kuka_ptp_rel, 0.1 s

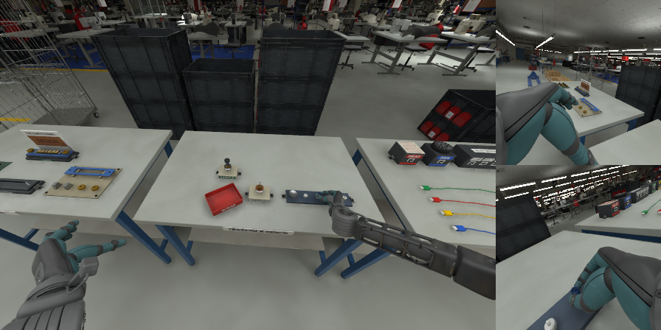R joints 17 75 -47 107 -2 -57 161, 559 -492 40, 75 14 -64, 19 -98 1, 4, tips 16 33 124, 16 61 125, 7 44 69, -10 41 60. L joints 14 21 -12 143 -15 -95 78, 509 258 291, 71 -19 -68, -51 -81 -30, 96, tips 15 12 123, 21 -106 124, 4 -106 125, -13 -107 122. Torso joints 372. Base. Head -19 45. Camera 237 -26 689, 67 -23 -71, -32 -95 0

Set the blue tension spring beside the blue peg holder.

R: PTP_REL {A1 -0.14, A2 0.22, A3 0.02, A4 0.24, A5 -0.01, A6 -0.05, A7 0.17}
R: GRIP(7.3)
R: SET_thumb({thumb_x -0.1, thumb_y -2.3, thumb_z 0.1})
R: SET_index({index_x -0.2, index_y 2.2, index_z 0.1})
